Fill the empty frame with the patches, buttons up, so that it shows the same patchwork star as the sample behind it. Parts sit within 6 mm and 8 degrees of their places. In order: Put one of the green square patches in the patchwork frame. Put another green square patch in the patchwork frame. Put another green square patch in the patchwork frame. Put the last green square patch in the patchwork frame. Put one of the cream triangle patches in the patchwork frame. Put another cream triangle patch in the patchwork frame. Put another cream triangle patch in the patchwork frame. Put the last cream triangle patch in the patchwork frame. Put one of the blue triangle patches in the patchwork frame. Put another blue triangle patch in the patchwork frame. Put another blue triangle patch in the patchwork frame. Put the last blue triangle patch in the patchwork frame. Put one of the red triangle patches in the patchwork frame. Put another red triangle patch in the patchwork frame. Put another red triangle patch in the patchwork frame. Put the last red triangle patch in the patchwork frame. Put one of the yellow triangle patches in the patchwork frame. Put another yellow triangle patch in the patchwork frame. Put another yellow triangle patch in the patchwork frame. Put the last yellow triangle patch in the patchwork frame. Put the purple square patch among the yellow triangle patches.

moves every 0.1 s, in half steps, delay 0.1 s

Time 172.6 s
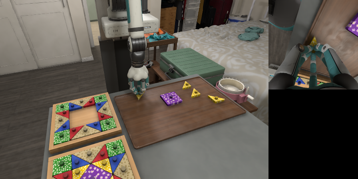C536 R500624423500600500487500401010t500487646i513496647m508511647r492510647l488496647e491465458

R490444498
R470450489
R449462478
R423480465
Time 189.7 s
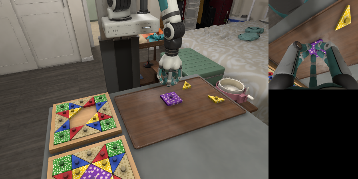C536 R544613426499600500546500411026t500479647i520494646m513517647r488517646l480493647e512464470

R608498560
R592500551
R573500541
R545498526
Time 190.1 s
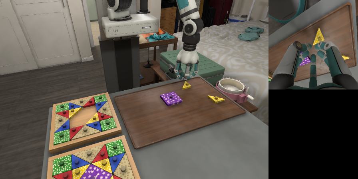C536 R565613438499600500546500411026t500479647i520494646m513517647r488517646l480493647e522466476

R522498513
R506500504
hold
R498498502
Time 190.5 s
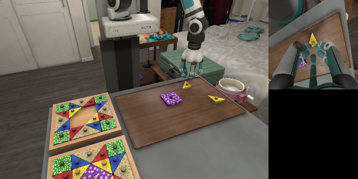C536 R568613439500600500546500411026t500479647i520494646m513517647r488517646l480493647e524467477

hold
hold
hold
R496498500
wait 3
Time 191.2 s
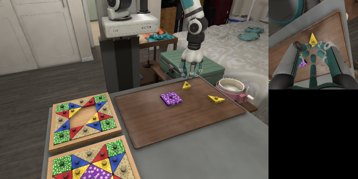C536 R568613439500600500546500411026t500479647i520494646m513517647r488517646l480493647e524466477

R496512500
R494528500
R496538500
R498540500
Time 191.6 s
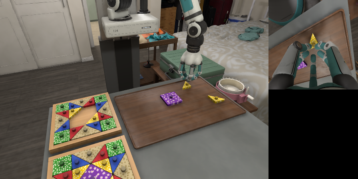C536 R568619439500600500546501411026t500479647i520494646m513517647r488517646l480493647e526470474

R498536500
R496526502t500502500i499500500m499499500r501499500l502501500
R498516502t500506500i496501500m497496500r503496500l505502500
R498506502l505502500
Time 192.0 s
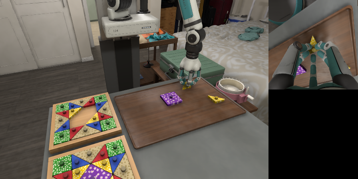C536 R568625439500600500546500411023t500481647i519494646m512516647r489516647l482494647e529474472

R498500500t500506500i496501501m497496500r503496500l506502500
Rt500506500i496501501m497496500r503496500l506502500
Rt500506500i495502500m497496500r503496500l506502500
R498498502t500501499i494502499m500499499r503496499l506502499
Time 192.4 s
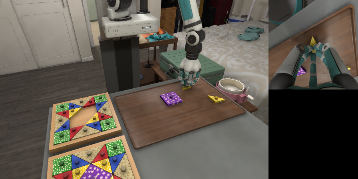C536 R568626439500600500546500411013t500487648i516495647m509513647r491512647l487496647e529474472

Ri499500499m500500499r503495500l507502500
Rt500504498i496501498m498497498r501498499
R498496502t500508497i492502495m495492496r504495496l507502495
R498486502t500509496i489503494m494491495r504493494l509503493
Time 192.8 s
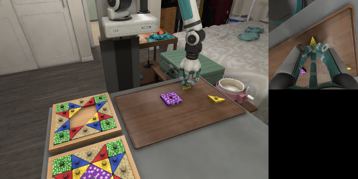C536 R568625439500600500546500411012t500487647i515495648m509513647r493511648l490497649e529474472

R498470502t500507497i490503495m495492496r504494496l507502494
R494452500500496500500t500505498i493502497m496494497r503495497
R488444498500492500500l507502496
R468450489500482500500
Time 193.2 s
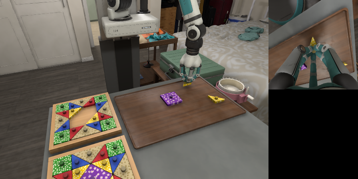C536 R567617439500600500549500413010t500489647i514496647m508512647r493511647l490497647e524468475

R443462482500472500500
R415478471500464500500
R393492462500462500500t500506497i492503495m496493496r504494496l508502495
R381498460500460500500i491503495m496492496l509502495
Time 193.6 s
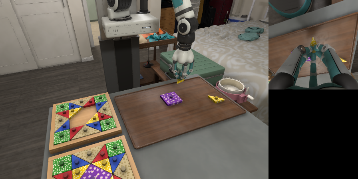C536 R553612433500600500566500425010t500489647i514496647m508512647r493511647l490497647e517463475

R377500460500460500500t500507497i490504495m495492496r505493496
R377498458498460500500l510502494
R377498458498460500500i491503495
R377498460500460502500t500506496
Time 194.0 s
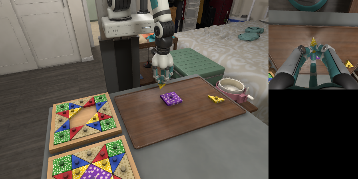C536 R523612423501600500588499452009t500489648i514496647m508512647r493510647l490497647e500460468

R377498458500460502500
R377500458498460502500
R377500458498460502500
R377498458500460502500
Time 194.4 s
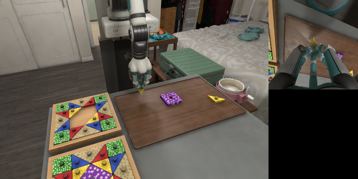C536 R496612414501600500598499480009t500489647i514496647m508512647r493510647l490497647e486460463

R377498456500458502500
R377498458498458500500
R377500458498460500500
R377502458500460502500
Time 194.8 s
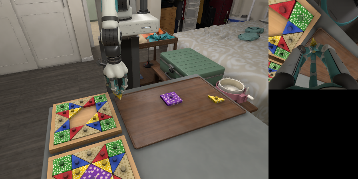C536 R473612405501600500600499507009t500489647i514496647m508512647r493510647l490497647e476462460

R381506460500460502500
R399510464498460502500
R419514471498464502500
R451512482500474502500
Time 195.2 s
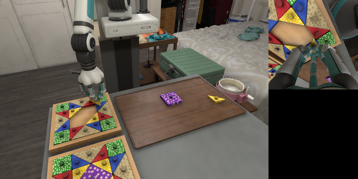C536 R449614397501600500593499536009t500489647i514496647m508512647r493510647l490497647e463467455

R476508493500484502500t500506497i491504495m496491495
R492502498t500505498i492503496m497492496r504494497l508502496
Rt500504498i493503496m497493496r503495497l507501496
hold
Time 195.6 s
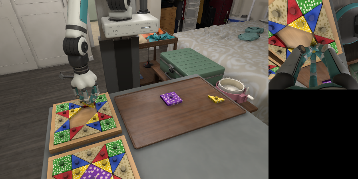C536 R444615395500600500589500546009t500489647i514496647m508512647r493510647l490497647e459471453

R500498502
Rm497494497r503496497
hold
R502498502
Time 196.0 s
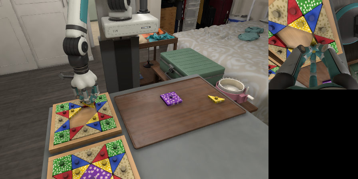C536 R444615395500600500589500545009t500489647i514496647m508512647r493510647l489497647e459470453

hold
hold
hold
R500508502
R500516502500498500500
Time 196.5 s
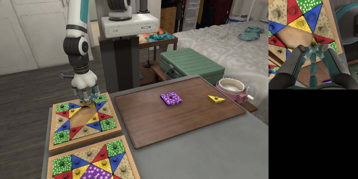C536 R444615395500600500589500545009t500489647i514496647m508512647r493510647l489497647e459471453

R500522502
R502522502
R502520504
R502514506t500503499i494503497m498495498r502497498l506501497
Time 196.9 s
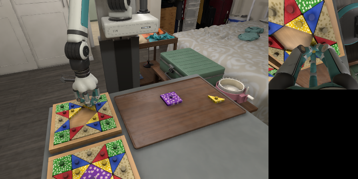C536 R444621395500600501589500546009t500489647i514496647m508512647r493510647l489497647e459474450

R502508506t500501499i498501499m499498499r501499499l502500499
R500504504t500499500i501500500m500501500r500501500l499500500
hold
R500500502t500499500i501500500m501501500r500501500l499500500
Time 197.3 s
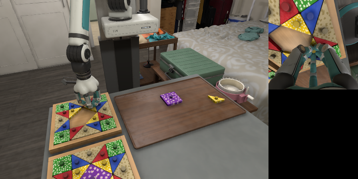C536 R445622395500600500589500546012t500488647i515495647m508513647r492511647l488496648e458475450

Rt500499500i501500500r499501500
Rt500497500i503499500m503502500r498502500l497499500
Rt500493499i505498499m503504499r497504499l494498499
Rt500495499i503499499m502503499l495498499
Ri501500500m501501500r499502500
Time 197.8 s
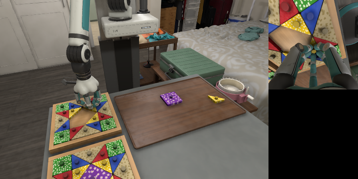C536 R445623395500600500589500546021t500482647i518494647m511516647r490514646l484495647e458475450

R500496502t500501500i499500500m500499500
R500488502t500501500
R500478502m499499500r500499500
R504468502
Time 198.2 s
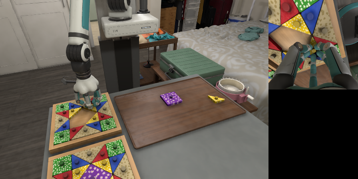C536 R445620395500600500589500546021t500482647i518494647m511515647r490515647l482494647e459473451

R512460502500502500500t500498500i501500500m501501500r499501500l498499500
R534464503500508500500t500497500i502499500m502502500r498502500
R560474506500510500500l498499500
R592486509500512500500
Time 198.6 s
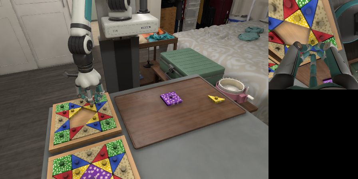C536 R452613396500600500591500542025t500480647i519494647m512516647r488516646l481494647e464468455

R616494510500512500500i501500500
R628498510500512500500
R632498511500514498500
R632498511500514498500
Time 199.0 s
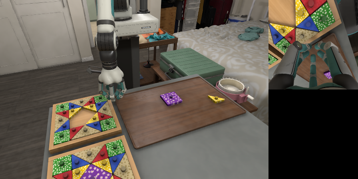C536 R479613398500600500595500533026t500479647i520493647m513517647r488517646l480493647e478466455

R632498513500514498500
R632498513500512498500
R632498511498512498500
R632498511498514498500
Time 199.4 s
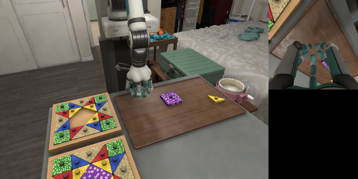C536 R509613400500600500597500523026t500479647i520493647m513517647r488517646l480493647e493466457

R630500511500514498500
R630498511500512498500
R630498511500512498500
R630498511500514498500
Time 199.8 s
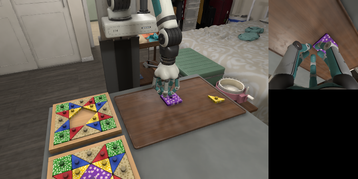C536 R534613403500600500599501515026t500479647i520493647m513517647r488517646l480493647e504469459

R630498511500514498500
R630498511500512498500
R630498511500512498500
R628498510500514498500
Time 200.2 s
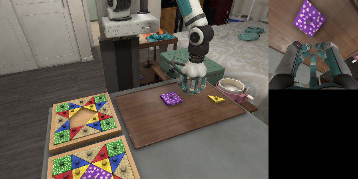C536 R567613405500600500600500503026t500479647i520493647m513517647r488517646l480493647e522478461

R624498512500514498500
R608498510500512498500
R586500507500512498500
R552500506500508498500
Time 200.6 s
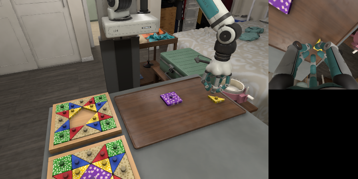C536 R592613407500600500600500493026t500479647i520493647m513517647r488517646l480493647e533488463

R524498505500504498500
hold
R500498500500502500500
R498498500
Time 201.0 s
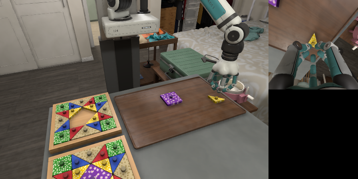C536 R595613407500600500600500491026t500479647i520493647m513517647r488517646l480493647e534490463

hold
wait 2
R496496500
R494496500
hold
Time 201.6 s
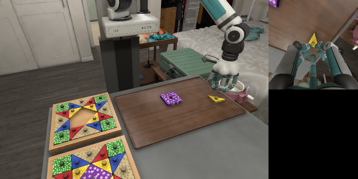C536 R595613407500600500600500490026t500479647i520493647m513517647r488517646l480493647e534490463

hold
hold
R500512502
R500528500
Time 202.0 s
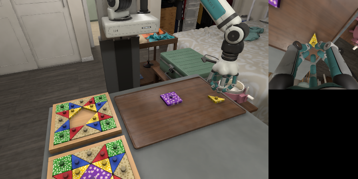C536 R595613407500600500600500490026t500479647i520493647m513517647r488517646l480493647e534490463

R498538500
R498542500
R498536500
R498526502t500502500i498501500m498498500r501499500l502501500
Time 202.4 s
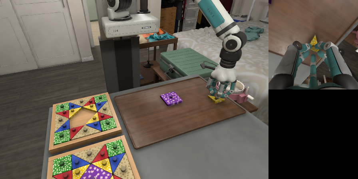C536 R595623407500600500600500490026t500479647i520493647m513517647r488517646l480493647e536497461

R498514502t500505500i495502500m497496500r503496500l505502500
R498506502m497496500
Rt500505500i495502500m496495500r503496500l505502500
Rt500505500i495502500m496495500r503496500l505502500
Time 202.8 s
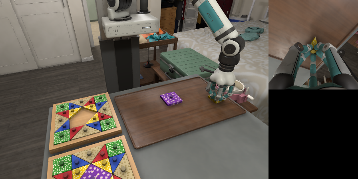C536 R595626407500600500600500490016t500484647i516495647m510513647r490513647l485495647e537498461

Rt500505500i495501500m496495500r503496500l505502500
Rt500505500i494501500r503496500l506502500
Rt500502499i497501498m497497498r502498498l503501498
Rt500505496i493502495m495493494r505494495l508502495
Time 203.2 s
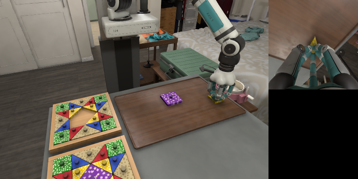C536 R595625407500600500600500490011t500487648i513496648m508511648r492511648l487496648e537498461

R498498502t500506496i491503494m494491494r505493495l509503494
R498484500i492503495
R498468500m494493495
R494452500
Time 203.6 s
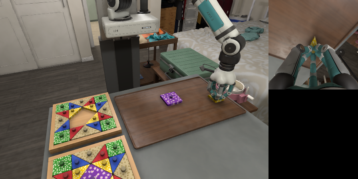C536 R595623407500600500600500490010t500487647i512496647m507510647r492511647l488496647e536496461

R486444502
R464448495
R438462488
R407478479
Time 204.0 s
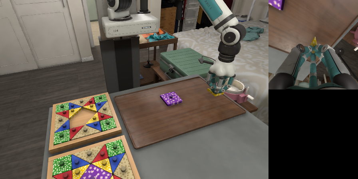C536 R588613405500600500600500490009t500488647i512496647m507510647r492511647l488496647e531486462

R383490474
R371498472
R369498471500502500500
R367498471
